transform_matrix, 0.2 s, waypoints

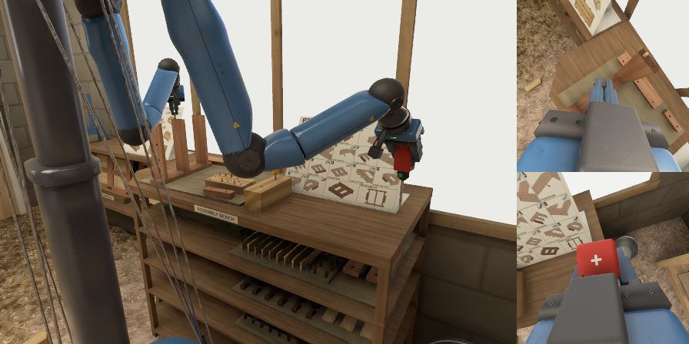R 576 -414 230, 70 6 -71, 8 -100 0, 46. L 429 525 292, 31 56 -77, 87 -49 0, 6. Base. Camera -261 -782 455, 63 72 -30, 74 -67 -3
right matrix: 0.705 0.078 0.705 0.576 0.054 -0.997 0.056 -0.414 0.707 -0.002 -0.707 0.230; gripper: 0.046
left matrix: 0.381 0.870 0.312 0.429 0.667 -0.493 0.559 0.525 0.640 -0.005 -0.768 0.292; gripper: 0.006
base: 0.000 0.000 0.000

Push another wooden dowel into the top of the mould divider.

right matrix: 0.705 0.078 0.705 0.575 0.054 -0.997 0.056 -0.414 0.708 -0.002 -0.707 0.231; gripper: 0.037
left matrix: 0.381 0.870 0.312 0.428 0.667 -0.493 0.559 0.525 0.640 -0.005 -0.768 0.285; gripper: 0.000
